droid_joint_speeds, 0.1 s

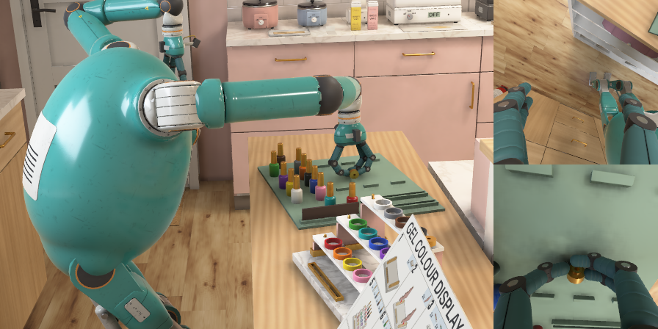R joints 107 37 -86 67 91 -83 57, 594 -98 14, 0 -11 -99, 100 -6 0, 9, tips 0 -17 130, 12 1 129, -12 18 131. L joints 121 125 -75 143 -60 95 -44, 265 350 218, 0 0 -100, 0 -100 0, 126, tips 0 75 145, 12 -74 147, -12 -74 147. Torso joints 415. Base. Camera -430 -1718 750, 38 86 -34, 91 -42 -4

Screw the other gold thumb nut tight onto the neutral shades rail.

[0.00, 0.00, 0.00, 0.00, 0.00, 0.00, 0.00, 0.95, 0.000, -0.028, 0.009, 0.000, 0.000, 0.000, 0.000, 0.045, 0.020, 0.00, 0.00, 0.00, 0.00, 0.00, 0.00, 0.00, 0.00, 0.000, 0.000, 0.000, 0.000, 0.000, 0.000, 0.000, 0.000, 0.000, 0.000, 0.000, 0.000, 0.00]
